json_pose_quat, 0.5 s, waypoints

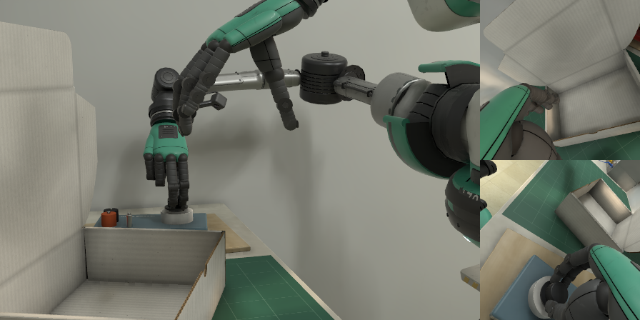R 513 -335 76, 0 -1 -100, 2 100 -1, 20, tips 16 30 124, 24 65 125, 7 67 125, -10 43 56, -22 42 51. L 462 50 245, -1 -1 -100, -100 0 1, 96, tips 15 12 123, 21 -106 124, 4 -106 125, -13 -107 122, -28 -104 102. Base. Camera 561 661 296, -16 -98 -15, -99 16 -1
{"right": {"position": [0.513, -0.335, 0.076], "rotation": [0.001, 0.012, 1.000, -0.003], "gripper": 0.020, "thumb": [0.016, 0.030, 0.124], "index": [0.024, 0.065, 0.125], "middle": [0.007, 0.067, 0.125], "ring": [-0.010, 0.043, 0.056], "little": [-0.022, 0.042, 0.051]}, "left": {"position": [0.462, 0.050, 0.245], "rotation": [0.004, 0.707, -0.707, 0.000], "gripper": 0.096, "thumb": [0.015, 0.012, 0.123], "index": [0.021, -0.106, 0.124], "middle": [0.004, -0.106, 0.125], "ring": [-0.013, -0.107, 0.122], "little": [-0.028, -0.104, 0.102]}, "base": [0.000, 0.000, 0.000]}

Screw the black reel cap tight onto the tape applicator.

{"right": {"position": [0.513, -0.337, 0.073], "rotation": [0.005, 0.525, 0.851, -0.003], "gripper": 0.006, "thumb": [0.018, 0.064, 0.109], "index": [0.021, 0.047, 0.119], "middle": [0.006, 0.047, 0.117], "little": [-0.021, 0.042, 0.051]}, "left": {"position": [0.463, 0.049, 0.245], "rotation": [0.003, 0.708, -0.707, -0.001]}}
